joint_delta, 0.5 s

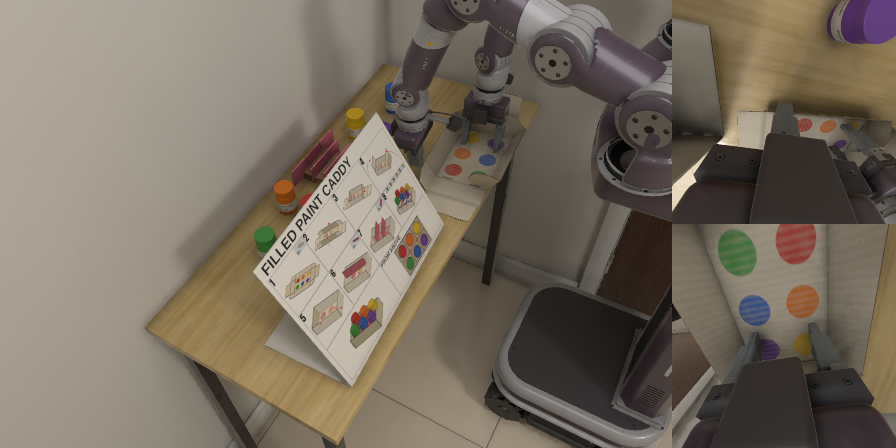R joints -13 48 42 80 35 11 -115, 409 -82 15, -1 11 -99, 100 7 0, 67. L joints -9 73 -15 100 20 22 -7, 495 92 67, 1 -13 -99, 5 -99 13, 0. Torso joints 782. Base. Camera 59 952 969, 41 -51 -75, -84 -53 -10

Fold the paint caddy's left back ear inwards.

R503517500483504507495501 L512506537537600426382501 T499
